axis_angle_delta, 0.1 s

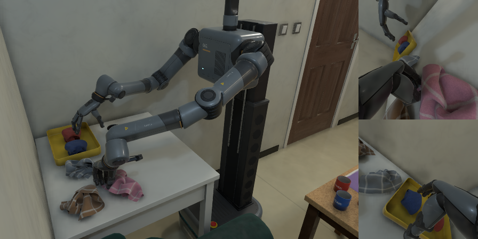R 681 -191 892, 3 0 -100, 100 0 3, 96, tips 17 -12 122, 29 104 124, 6 106 125, -18 105 121. L 702 110 798, 17 0 -98, -12 99 -2, 15, tips 17 -31 123, 25 -63 125, 6 -61 124, -14 -61 121. Base. Camera 858 927 1477, -45 -77 -46, -86 51 0

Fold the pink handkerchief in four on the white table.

right position: 0.1 0.0 -0.1; rotation: -0.54 0.84 0.00 0.1; thumb: 0.0 0.0 0.1; index: 0.0 0.0 0.0; middle: 0.0 0.0 0.0; ring: 0.0 0.0 0.0
left position: 0.0 0.4 -0.5; rotation: 0.93 0.36 0.07 0.5; gripper: 0.6; thumb: 0.0 -0.3 0.0; index: -0.1 0.8 -0.1; middle: 0.0 0.5 0.0; ring: 0.0 0.5 0.0
base: 0.0 0.0 0.0
